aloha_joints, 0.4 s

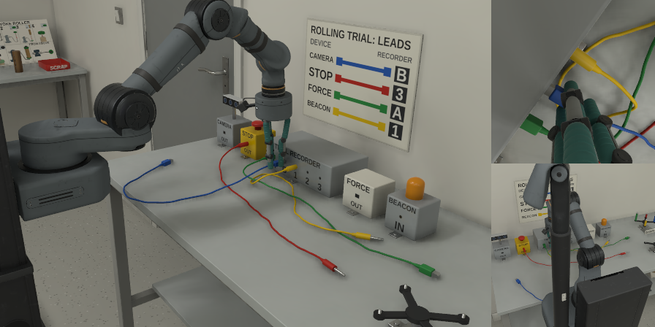R joints 26 -31 45 83 -15 58 2, 648 -29 54, 5 0 -100, -21 -98 -1, 21. Torso joints 759. Base. Camera -222 -1114 604, 54 76 -37, 82 -58 0
[0.447, -0.534, 0.790, 1.441, -0.269, 1.008, 0.027, 0.16, 0.759, 0.000, 0.000, 0.000]

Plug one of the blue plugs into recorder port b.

[0.433, -0.516, 0.812, 1.398, -0.277, 1.032, 0.015, 0.09, 0.759, 0.000, 0.000, 0.000]
